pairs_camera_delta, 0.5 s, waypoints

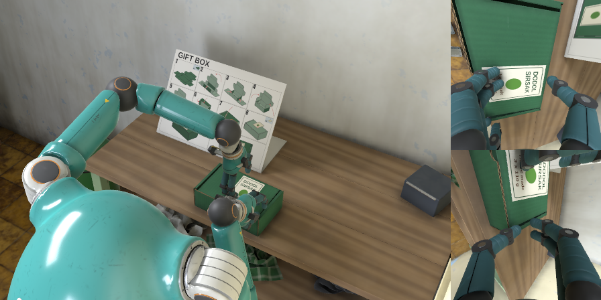R 92 168 1611, 42 7 90, 35 -93 -10, 14, tips 0 -16 145, 12 15 146, -12 15 147. L 44 90 1697, 16 58 80, 53 -73 43, 75, tips 0 44 146, 12 -50 146, -12 -45 147. Base. Camera 2032, 0 -76 -65

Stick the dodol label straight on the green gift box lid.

R: position x=+0 y=+6 z=+5 rotation rx=-0.6 ry=-0.1 rz=+0.2 grip=+20 thumb thumb_x=+0 thumb_y=-20 thumb_z=+5 index index_x=+0 index_y=+0 index_z=+0 middle middle_x=+0 middle_y=+0 middle_z=+0 | L: position x=+31 y=-31 z=+39 rotation rx=+0.4 ry=+0.1 rz=+0.0 grip=-5 thumb thumb_x=+0 thumb_y=+0 thumb_z=+0 index index_x=+0 index_y=+9 index_z=+0 middle middle_x=+0 middle_y=+2 middle_z=+0 | base forward=+0 left=+0 turn_left=+0.0
